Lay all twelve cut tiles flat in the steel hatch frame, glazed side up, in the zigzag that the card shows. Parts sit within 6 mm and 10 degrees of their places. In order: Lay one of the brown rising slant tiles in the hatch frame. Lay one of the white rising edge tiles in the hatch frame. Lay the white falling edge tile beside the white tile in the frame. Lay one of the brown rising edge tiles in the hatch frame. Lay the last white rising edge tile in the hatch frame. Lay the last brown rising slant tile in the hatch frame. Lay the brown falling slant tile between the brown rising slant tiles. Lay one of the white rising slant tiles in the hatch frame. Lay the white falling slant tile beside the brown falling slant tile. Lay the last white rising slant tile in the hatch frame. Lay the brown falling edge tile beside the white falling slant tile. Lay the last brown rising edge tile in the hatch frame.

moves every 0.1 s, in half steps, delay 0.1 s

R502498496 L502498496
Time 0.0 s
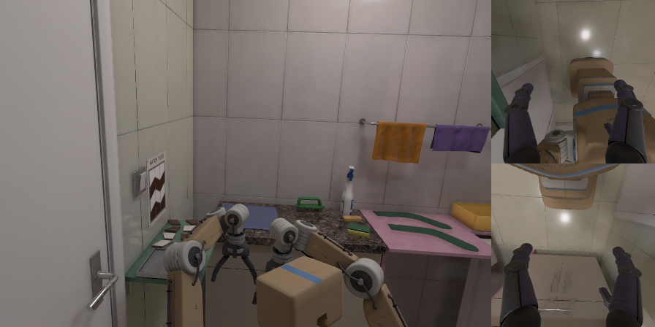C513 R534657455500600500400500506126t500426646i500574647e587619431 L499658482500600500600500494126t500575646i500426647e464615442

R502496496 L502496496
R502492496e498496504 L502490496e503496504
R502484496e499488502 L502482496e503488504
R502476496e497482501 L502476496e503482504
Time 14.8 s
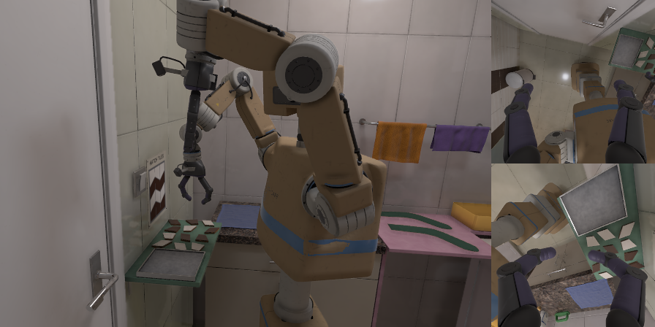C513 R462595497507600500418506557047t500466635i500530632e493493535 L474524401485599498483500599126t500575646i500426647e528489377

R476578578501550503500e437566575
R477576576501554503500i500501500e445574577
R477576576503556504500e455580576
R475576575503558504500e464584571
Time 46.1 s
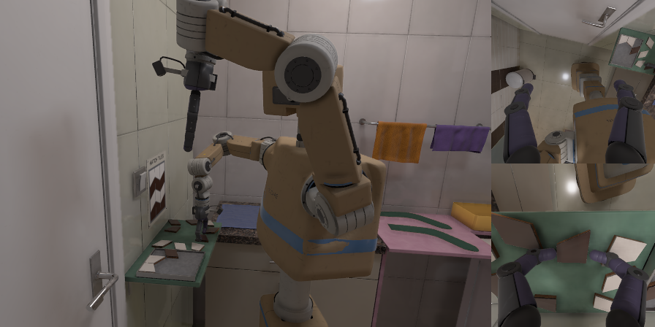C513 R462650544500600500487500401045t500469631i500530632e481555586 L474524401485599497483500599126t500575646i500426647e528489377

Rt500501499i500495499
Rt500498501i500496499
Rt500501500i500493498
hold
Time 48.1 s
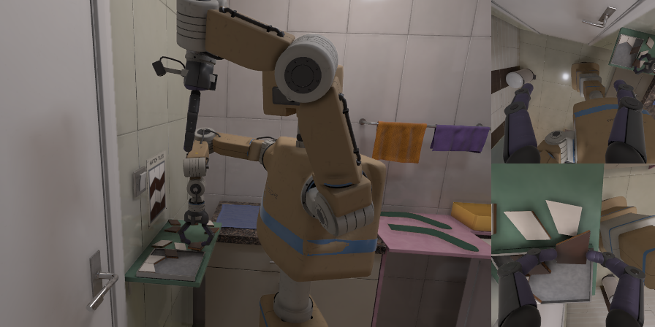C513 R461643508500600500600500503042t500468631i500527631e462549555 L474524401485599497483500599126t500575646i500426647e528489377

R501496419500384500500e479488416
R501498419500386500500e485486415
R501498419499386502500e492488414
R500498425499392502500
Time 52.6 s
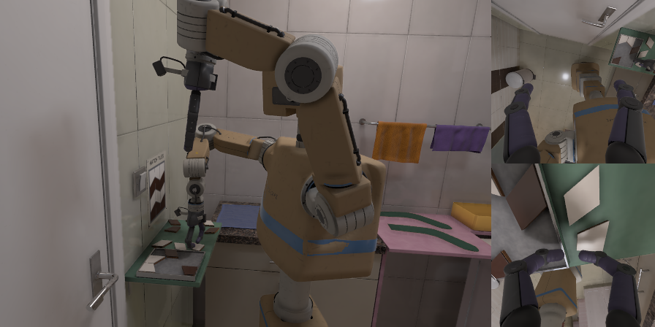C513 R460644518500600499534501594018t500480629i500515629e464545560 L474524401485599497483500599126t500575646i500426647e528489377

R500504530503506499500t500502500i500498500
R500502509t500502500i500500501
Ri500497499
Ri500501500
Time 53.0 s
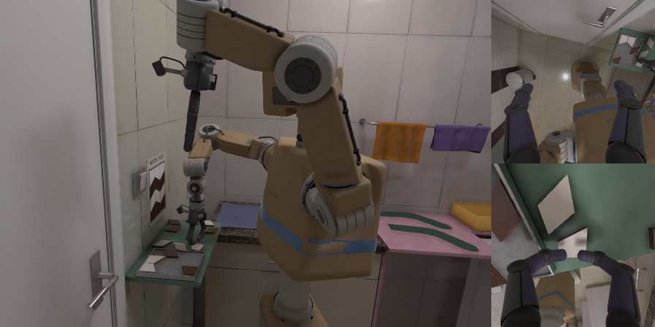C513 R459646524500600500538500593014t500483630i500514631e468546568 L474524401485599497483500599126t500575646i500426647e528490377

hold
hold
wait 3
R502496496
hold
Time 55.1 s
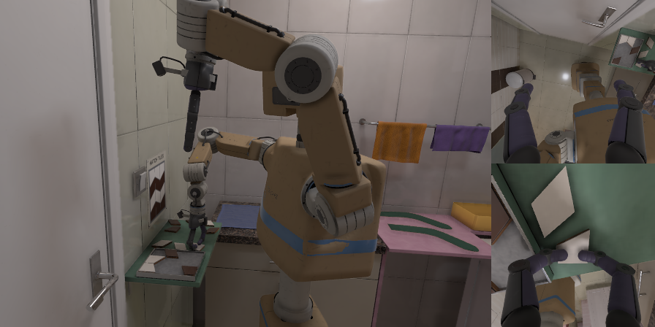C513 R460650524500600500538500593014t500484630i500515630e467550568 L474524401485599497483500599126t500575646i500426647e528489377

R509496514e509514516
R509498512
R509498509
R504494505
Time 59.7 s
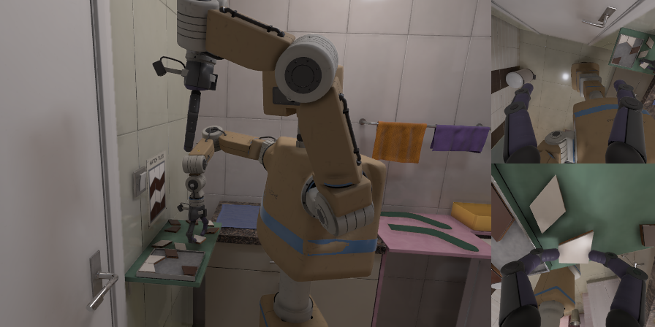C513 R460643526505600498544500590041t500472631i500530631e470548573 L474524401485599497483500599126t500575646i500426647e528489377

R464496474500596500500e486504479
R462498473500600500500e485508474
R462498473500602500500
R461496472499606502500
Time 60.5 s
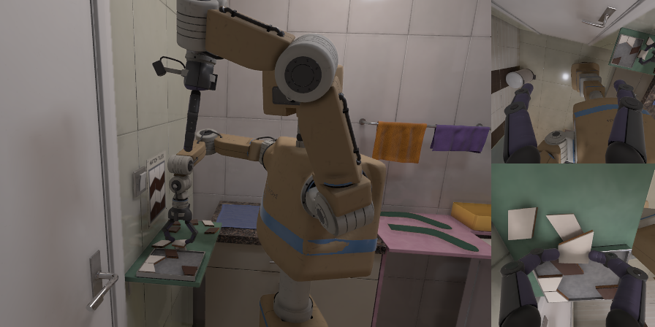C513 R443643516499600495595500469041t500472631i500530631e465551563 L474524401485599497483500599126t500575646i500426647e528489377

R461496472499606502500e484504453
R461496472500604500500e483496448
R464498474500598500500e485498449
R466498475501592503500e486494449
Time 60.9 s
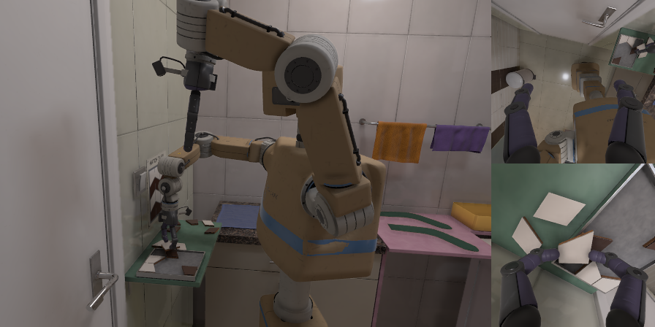C513 R434643510496600498547500412041t500472631i500530631e461552554 L474524401485599497483500599126t500575646i500426647e528489377

R477498483501568503500e491496457
R485498490499544502500
R494500494500524500500
hold
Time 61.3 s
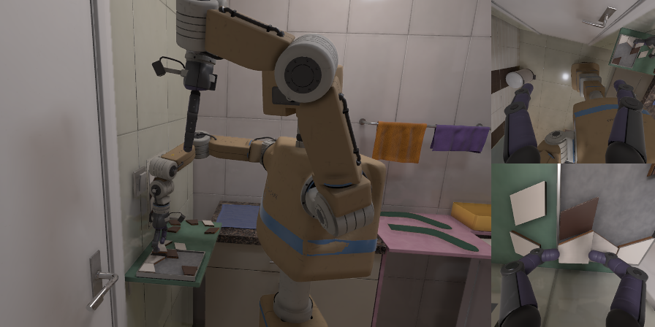C513 R427643506495600501493500400041t500472631i500530631e459552545 L474524401485599497483500599126t500575646i500426647e528489377

hold
hold
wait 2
R504496502
hold
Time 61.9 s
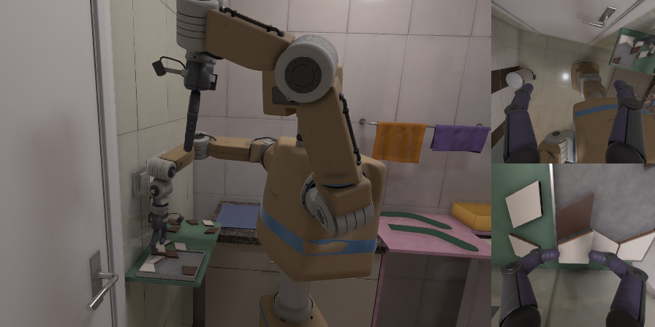C513 R427643506495600501492501400041t500472631i500530631e459552545 L474524401485599497483500599126t500575646i500426647e528489377

hold
hold
R502502501
R502506501497500501500
R502508501
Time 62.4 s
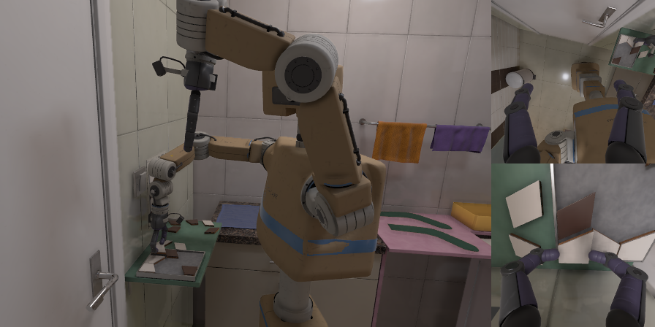C513 R427644506495600501492500400041t500472631i500530631e459552545 L474524401485599498483500599126t500575646i500426647e528489377

R502506501
R504504502
R504504500i500494498
Rt500501499i500498499
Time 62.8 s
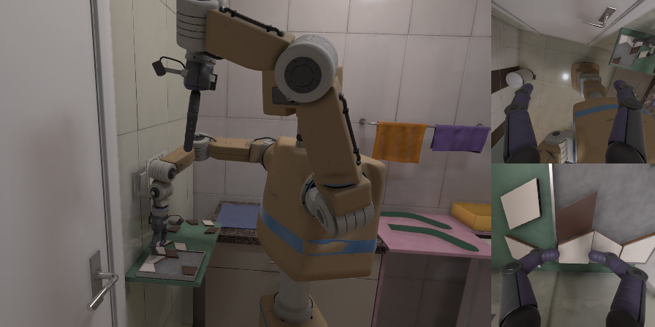C513 R427646506495600500492499400041t500472631i500530631e459553546 L474524401485599497483500599126t500575646i500426647e528489377

R503500499t500499500i500501500
Rt500497500i500503501
Rt500497500
Rt500497500i500501500
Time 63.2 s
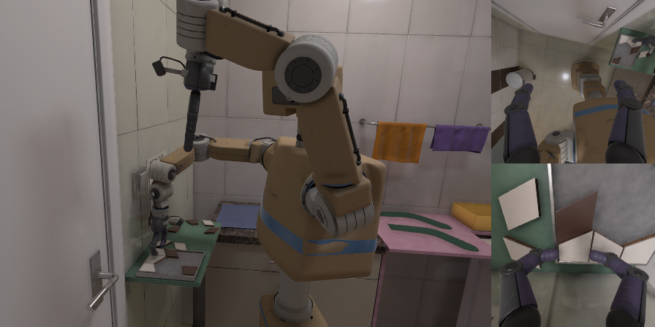C513 R427646506495600500492499400045t500470631i500532632e459554546 L474524401485599497483500599126t500575646i500426647e528489377

Ri500500499
Ri500499499
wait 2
R502492501
R504488502t500498501i500502501
R503486506
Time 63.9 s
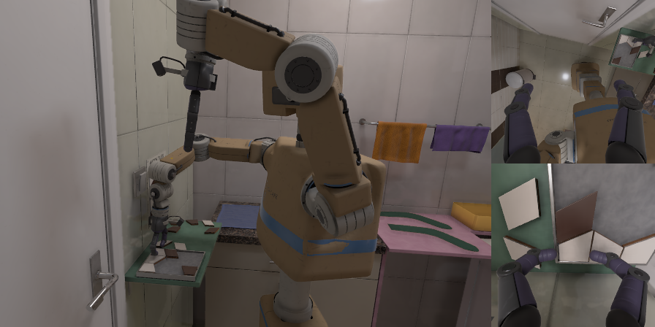C513 R427646506495600500492499400047t500468631i500532631e459553546 L474524401485599497483500599126t500575646i500426647e528489377

R502486517500498500500i500501501
R501490541
R501494566502496501500
R498498592501496503500
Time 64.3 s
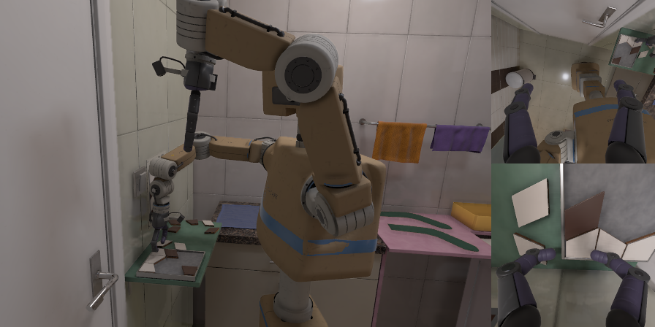C513 R427644510495600500493499400050t500466632i500533632e460552550 L474524401485599498483500599126t500575646i500426647e528489377

R498498610501496503500
R498498617501494503500
R499496615501494503500e537492570
R498496617501496503500e538492561
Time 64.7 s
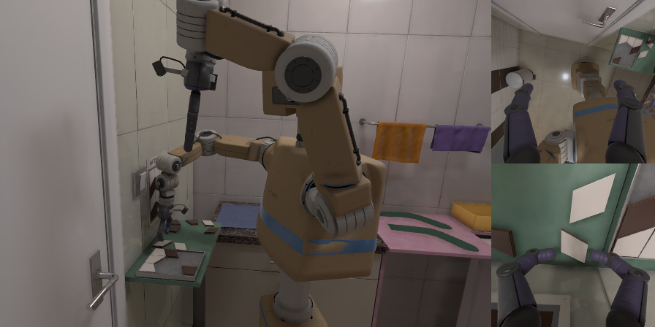C513 R426644535493600500497500400050t500466632i500533632e468551570 L474524401485599497483500599126t500575646i500426647e528489377

R497496616501496503500
R497498616501494503500
R498498613502494501500
R499498608501496503500
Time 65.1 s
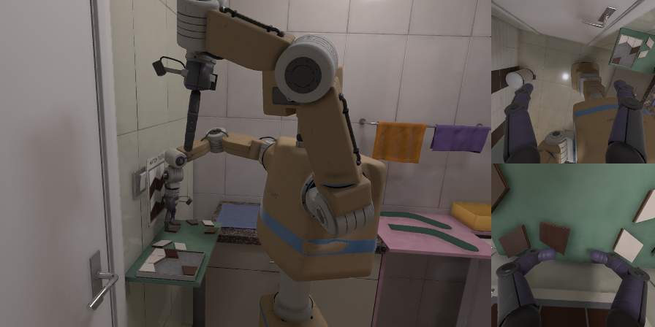C513 R425644558491600499501499400050t500466632i500533632e475551579 L474524401485599497483500599126t500575646i500426647e528489377

R498498597501496503500
R500500575
R501504548504498502500
R502504522
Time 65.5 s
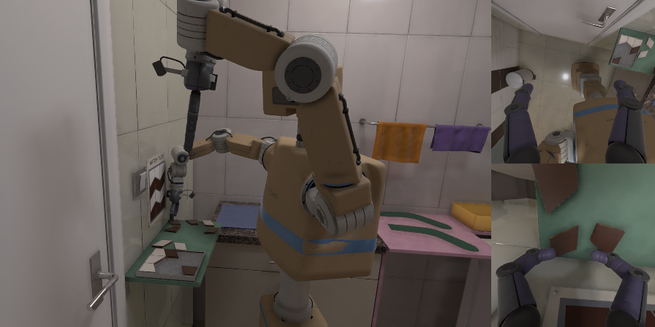C513 R424645579490600499504499400050t500466632i500533632e481552585 L474524401485599497483500599126t500575646i500426647e528489377

R502502505
R503498499
R503496499500500500500
hold
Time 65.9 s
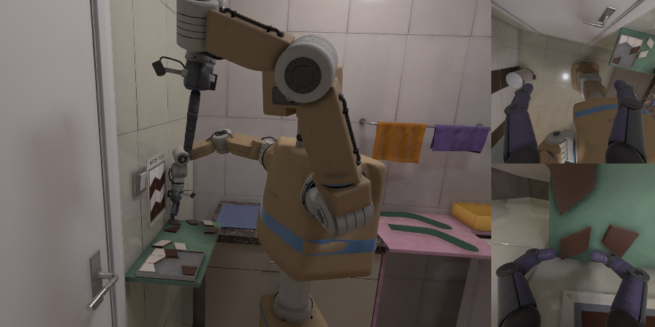C513 R424646582490599500504500400050t500466632i500533632e481553585 L474524401485599497483500599126t500575646i500426647e528489377

hold
hold
hold
R505496496
R503496495
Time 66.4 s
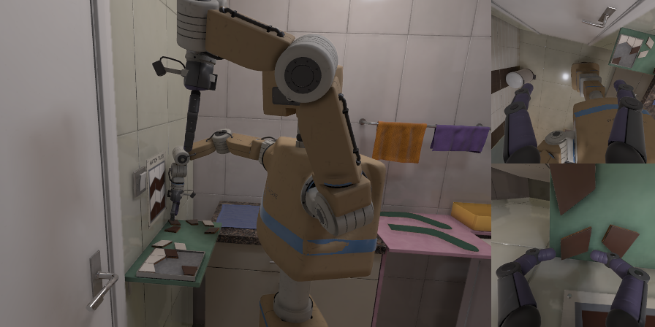C513 R424646582490599500504500400050t500466632i500533632e481553585 L474524401485599497483500599126t500575646i500426647e528489377

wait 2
R504496497
hold
R504502497
R504510497
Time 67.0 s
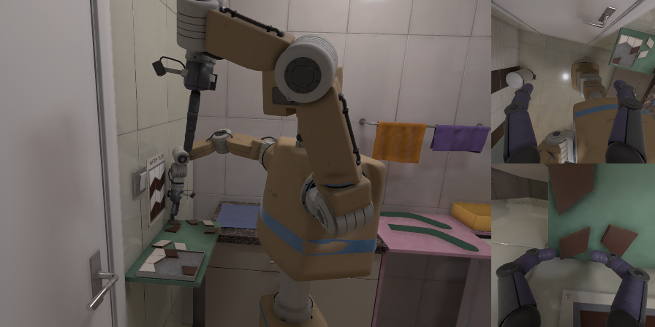C513 R424646581490599500504500400050t500466632i500533632e481553585 L474524401485599497483500599126t500575646i500426647e528489377

R504516497499502502500
R504516497
R505512498t500505498i500495498
R503506499
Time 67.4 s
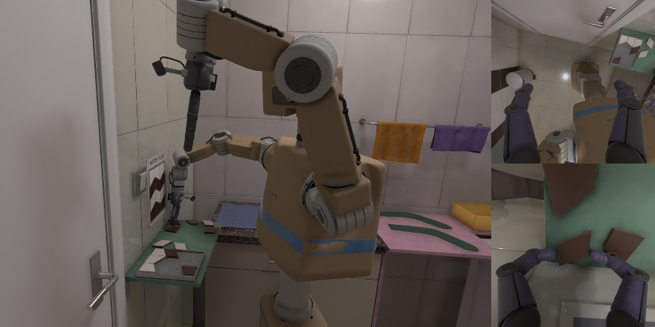C513 R424650581489599499503500400048t500467631i500532632e481555585 L474524401485599497483500599126t500575646i500426647e528489377

Rt500504499
Rt500505500i500495500
Rt500503500i500499500
Rt500505499i500495499
R504498497t500506497i500492497
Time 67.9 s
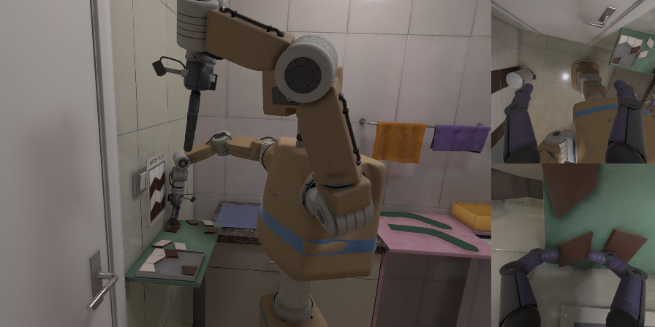C513 R424651581489599499503500400042t500471631i500530631e480555585 L474524401485599497483500599126t500575646i500426647e528489377

Rt500506498
R504496497
R504490497
R503480499
R504470497e500482496
R504464493
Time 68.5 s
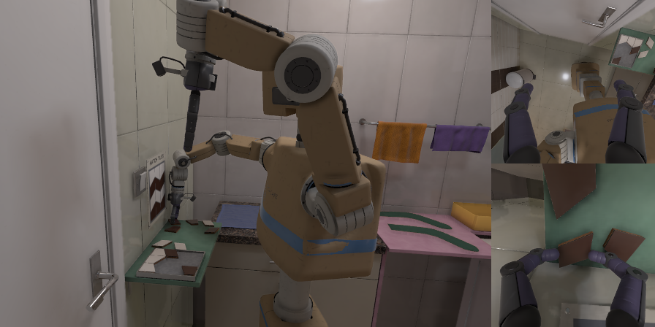C513 R424649581489599499503500400041t500472631i500530631e481554585 L474524401485599497483500599126t500575646i500426647e528489377

R505466478
R509474457
R513486425501502498500
R515492399501504498500
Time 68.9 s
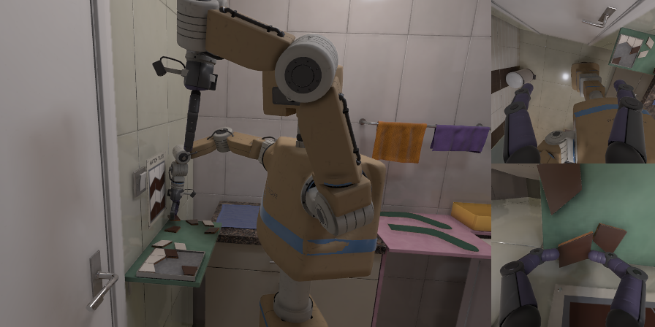C513 R425643577489599499503500400041t500472631i500530631e482551586 L474524401485599497483500599126t500575646i500426647e528489377

R519496381500504500500
R519496376500504500500
R521498373e453494443
R520496374498504499500
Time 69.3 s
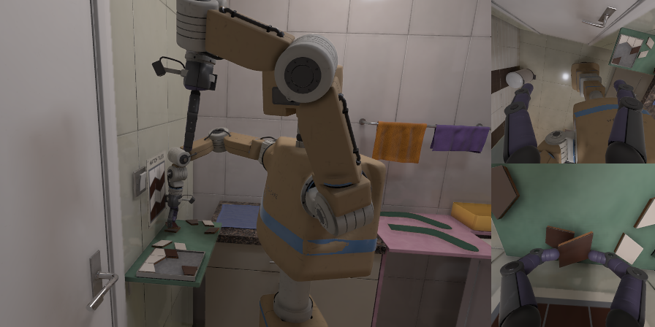C513 R428643553489599501500501400041t500472631i500530631e476551580 L474524401485599497483500599126t500575646i500426647e528489377

R521496373
R522498371498504499500
R520496370500504500500
R519496372500504500500e460502401
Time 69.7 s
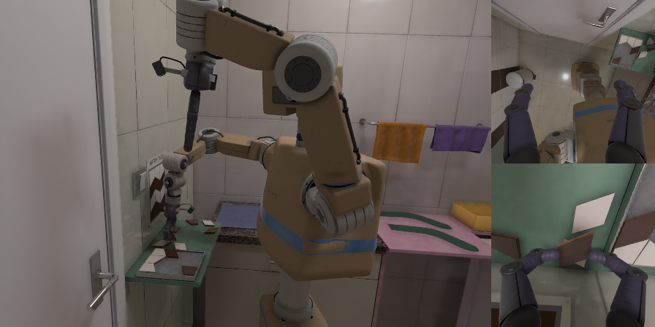C513 R431643526490599501498500400041t500472631i500530631e466550566 L474524401485599497483500599126t500575646i500426647e528489377

R521496373500504500500e466500393
R519496376498504499500e476504392
R520498383498504499500e485504392
R519498392
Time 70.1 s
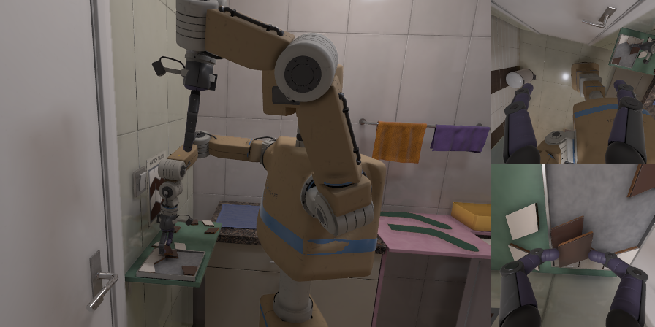C513 R435643496490599501494501400041t500472631i500530631e458551537 L474524401485599497483500599126t500575646i500426647e528489377

R514498419499502502500
R511500447e503494443
R505498473e504488468
hold
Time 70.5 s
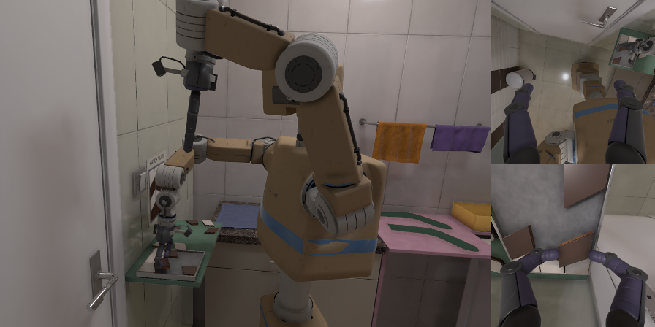C513 R438643480490599502493501400041t500472631i500530631e458551526 L474524401485599498483500599126t500575646i500426647e528489377

R503498504
hold
hold
hold
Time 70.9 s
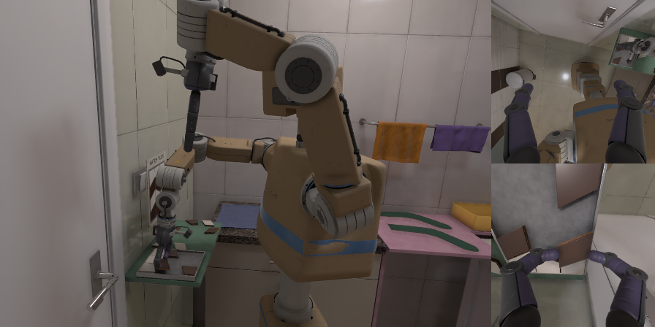C513 R438643480490599501493500400041t500472631i500530631e458550525 L474524401485599498483500599126t500575646i500426647e528489377

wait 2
R503498504
R502498505
hold
R503498504
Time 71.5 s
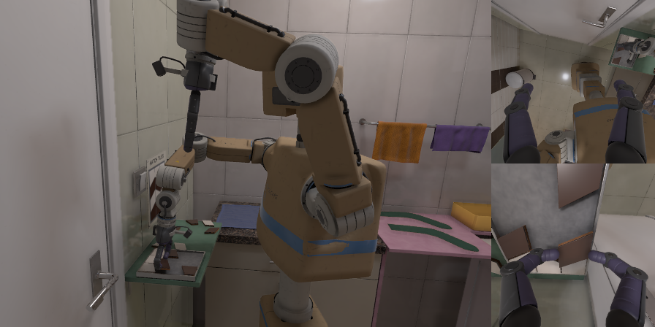C513 R437643480490599501493500400041t500472631i500530631e458550525 L474524401485599498483500599126t500575646i500426647e528489377

hold
hold
R502502501500502500500
R501506503500504500500
R502510501t500506497i500493498
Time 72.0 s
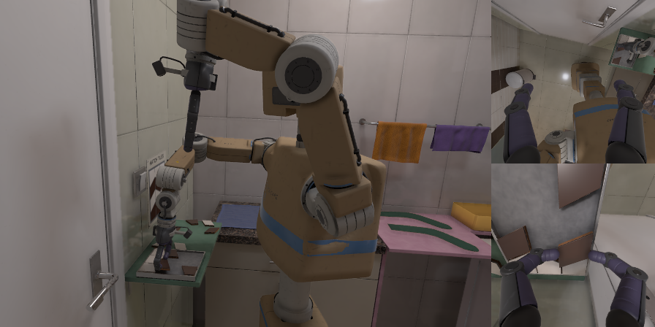C513 R437644480490599501492500400041t500472631i500530631e458550525 L474524401485599498483500599126t500575646i500426647e528489377

R502510501
R500506500
R497504496t500504498i500494498
R499502497t500501500i500498500
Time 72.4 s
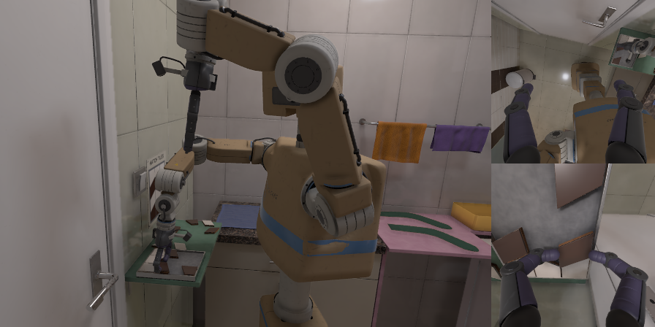C513 R437646480490599501491501400041t500472630i500530631e458552525 L474524401485599498483500599126t500575646i500426647e528489377

R503500499t500499500i500501500
Rt500496500i500503500
hold
Rt500497500i500501499
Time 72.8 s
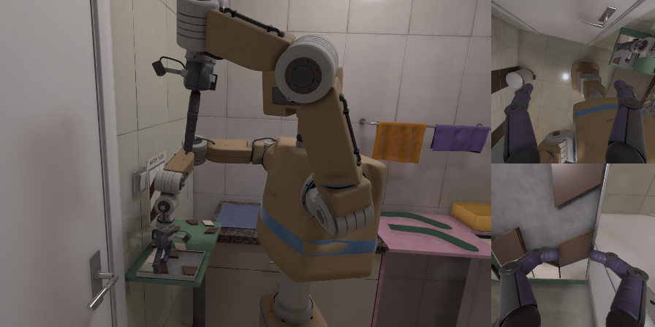C513 R437647480490599501491500400045t500470630i500532632e458553524 L474524401485599498483500599126t500575646i500426647e528489377

hold
hold
R502494501
R503488504
R505484507500498500500
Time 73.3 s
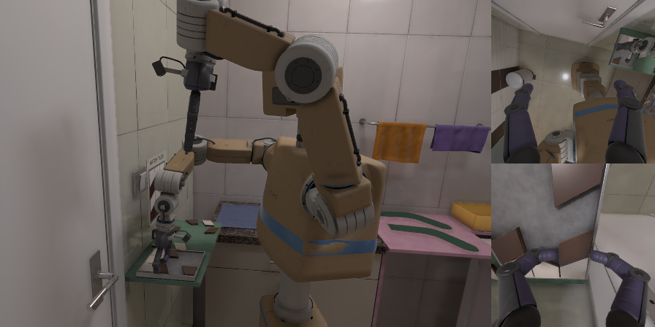C513 R437646480490599501492500400047t500468630i500532631e458552524 L474524401485599498483500599126t500575646i500426647e528489377

R509484516498492499500t500503500i500497500
R517490541498482499500t500501500i500496499
R528496567499472497500t500502500i500497500
R538498591500462496500
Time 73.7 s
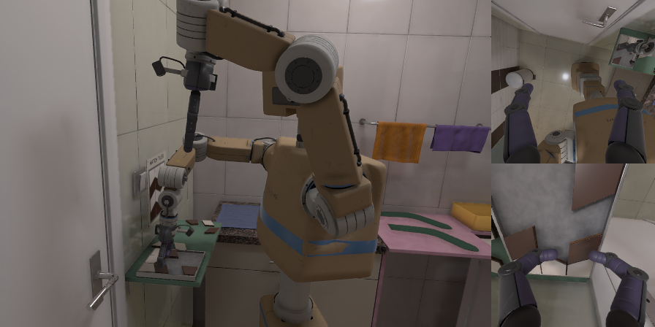C513 R439644485490600500501500400043t500470630i500529630e458550530 L474524401485599498483500599126t500575646i500426647e528489377

R542496604502454496500
R547498611502450496500e523486610
R548498614503450495500e532486606
R545498610503452495500e540492599
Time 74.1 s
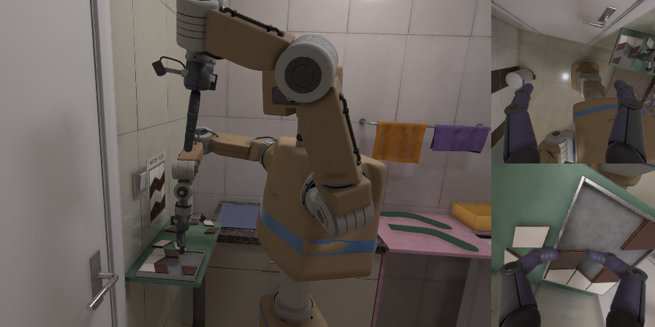C513 R448644508493600497535500406042t500471630i500529631e461548552 L474524401485599498483500599126t500575646i500426647e528489377

R545498610503450495500e550498602
R547498611503450495500e560500600
R547498611505450496500e570506599
R547498611504450497500e581522591
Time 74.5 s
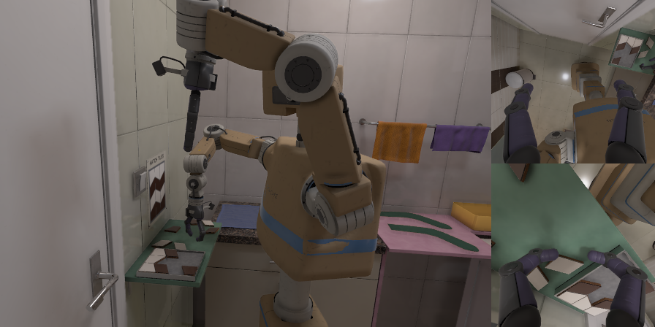C513 R457644531497600497565499424041t500471630i500529631e472547575 L474524401485599498483500599126t500575646i500426647e528489377

R546498609504450497500
R543498602504452497500
R540500594505456498500
R532504572505466498500
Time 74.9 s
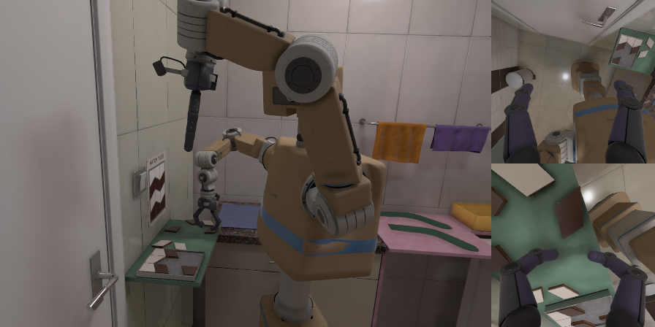C513 R467644554500600498588499452041t500471630i500529631e492551594 L474524401485599497483500599126t500575646i500426647e528490377

R521504545503478499500
R511504522503488499500
R505502507
R503500499
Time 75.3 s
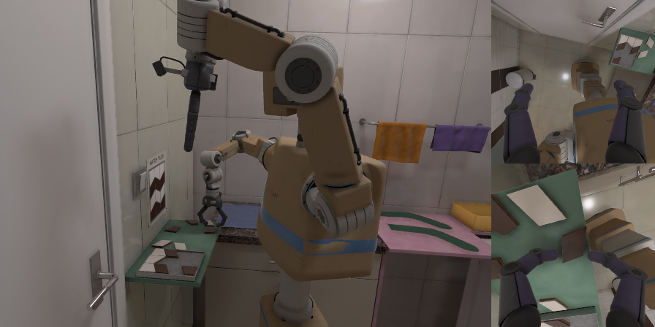C513 R470646563501600499594499465041t500471630i500529631e502554599 L474524401485599497483500599126t500575646i500426647e528490377

hold
hold
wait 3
R501496494
hold
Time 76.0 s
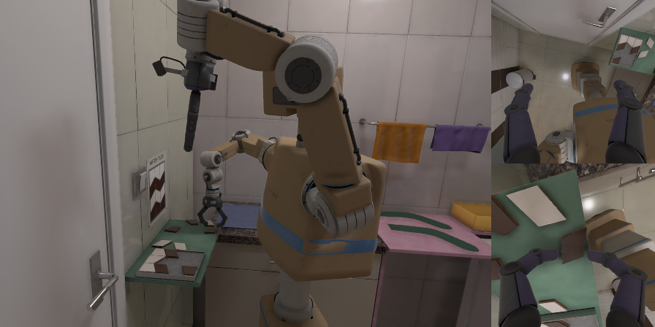C513 R470646563501600500594499465041t500471630i500529631e502554599 L474524401485599497483500599126t500575646i500426647e528490377

hold
hold
R503506499
R503514499501500503500
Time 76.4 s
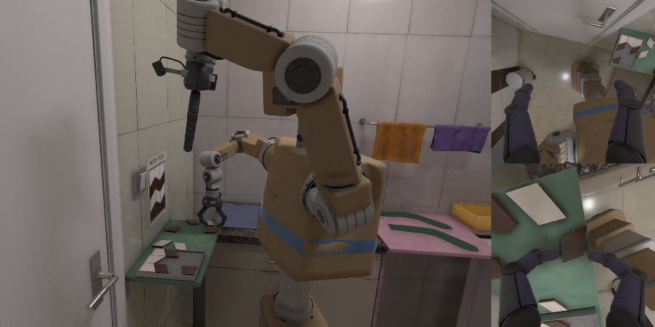C513 R470646563501600500594499465041t500471630i500529631e501554599 L474524401485599497483500599126t500575646i500426647e528490377

R503518499
R503516499t500506500i500494500
R503510499i500490500
R504504497i500495500
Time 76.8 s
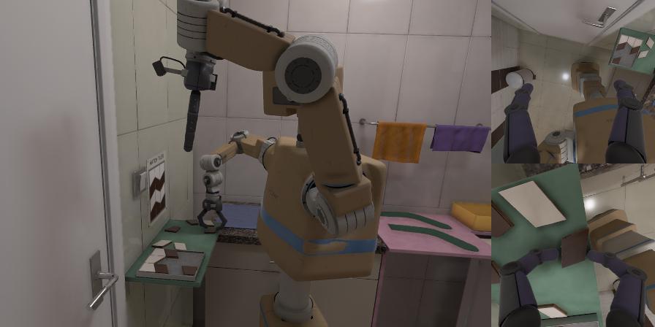C513 R470650563500600500594500465039t500472630i500528631e500555599 L474524401485599497483500599126t500575646i500426647e528490377

Rt500498500i500499500
Rt500500498i500497498
Rt500502498i500495498
hold
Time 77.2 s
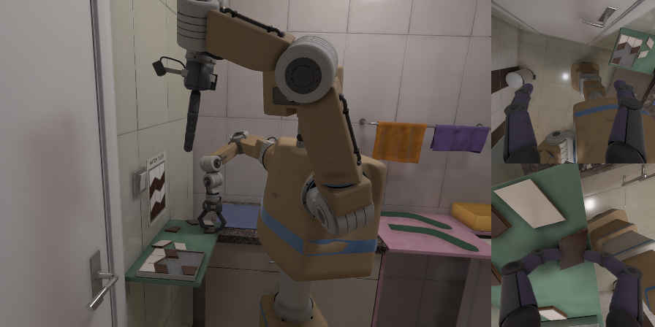C513 R470651563500600500594500465033t500473630i500523630e500555598 L474524401485599497483500599126t500575646i500426647e528490377

R503494499t500505499i500494498
R503488499
R504480497i500493498
R502470496
R499464493
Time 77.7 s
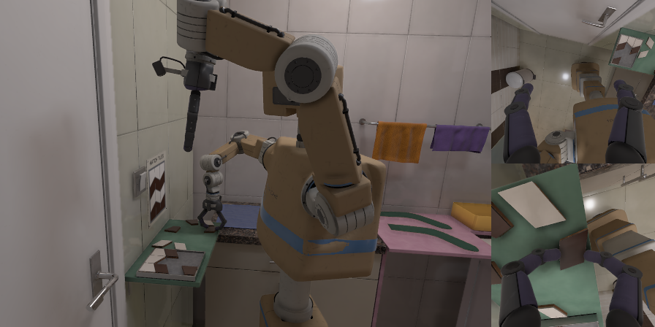C513 R470649563500600500594500465033t500474630i500523630e501555599 L474524401485599497483500599126t500575646i500426647e528490377

R493468478500502500500
R486474458501504498500
R470484429501506498500
R459492403500506500500
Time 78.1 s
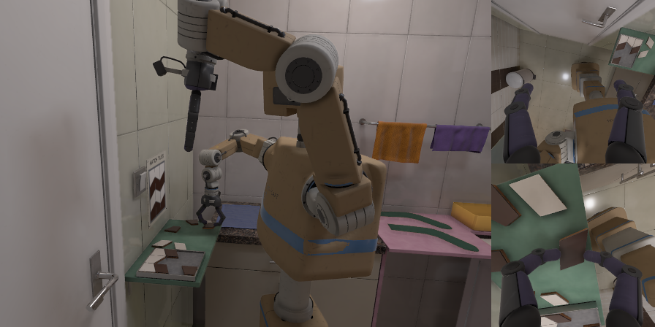C513 R468643559500600500593500464032t500474630i500523631e497553597 L474524401485599497483500599126t500575646i500426647e528490377

R452496386500508500500
R452496381498510499500e403482402
R452496379497510501500e414486390
R452496379499508502500
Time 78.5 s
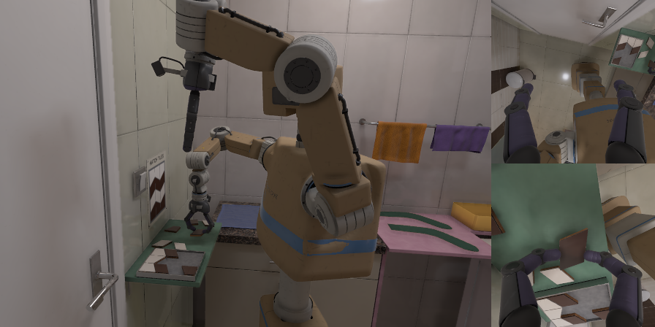C513 R458642536501600500591500458032t500474630i500523631e476549580 L474524401485599497483500599126t500575646i500426647e528490377

R450498378500508500500
R451496380500508500500
R454496387499508502500
R458496396499508502500
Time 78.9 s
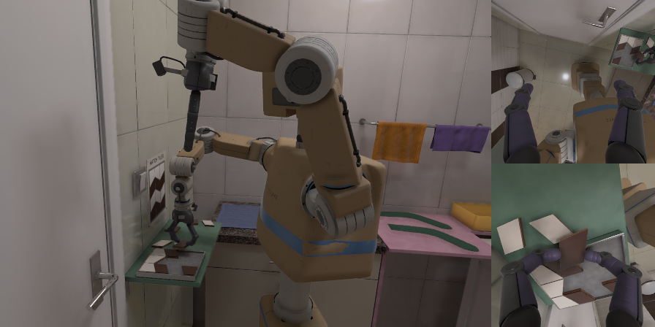C513 R447643511501600501588499452032t500474630i500523631e462548555 L474524401485599497483500599126t500575646i500426647e528490377

R469498422
R482500449497502501500
R491500475496502503500
R498498495
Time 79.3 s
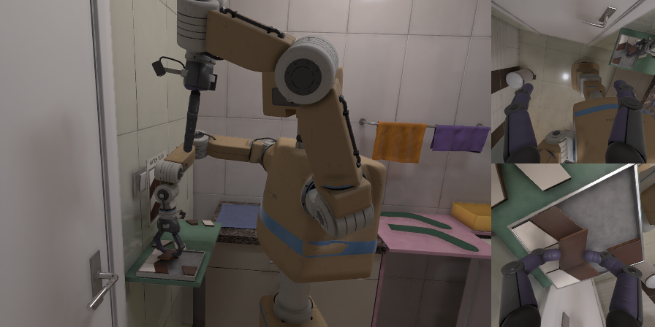C513 R439643493501600501586499449032t500474630i500523631e458550537 L474524401485599498483500599126t500575646i500426647e528490377

hold
R501498503
R502498501
hold
